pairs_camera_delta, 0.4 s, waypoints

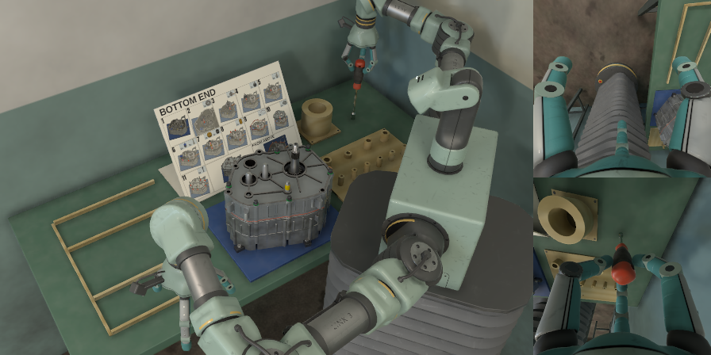R 293 -352 1912, 0 71 71, 97 -16 16, 32, tips 0 -24 147, 22 13 148, -21 12 147. L -143 243 1151, -1 71 71, -85 -37 37, 142, tips 0 82 146, 71 -41 147, -71 -41 147. Base. Camera 1295, 0 -71 -70

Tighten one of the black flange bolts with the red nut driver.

R: position x=+0 y=+3 z=+4 grip=+1 thumb thumb_x=+0 thumb_y=-1 thumb_z=+0 index index_x=+0 index_y=+0 index_z=+0 middle middle_x=+0 middle_y=+1 middle_z=+0 | L: position x=+0 y=+0 z=+0 rotation rx=+0.1 ry=+0.0 rz=+0.0 thumb thumb_x=+0 thumb_y=+0 thumb_z=+0 index index_x=+0 index_y=+0 index_z=+0 middle middle_x=+0 middle_y=+0 middle_z=+0 | base forward=+0 left=+0 turn_left=+0.0
